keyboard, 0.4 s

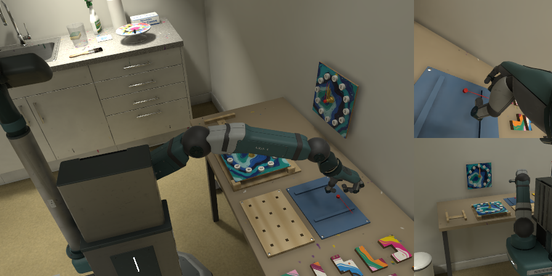R 388 831 720, 0 100 0, 100 0 -7, 27, tips 16 17 106, 16 75 108, 6 43 74. Base. Camera 872, -5 61 79, 100 9 0

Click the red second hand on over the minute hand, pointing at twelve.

> a5 f1 w2
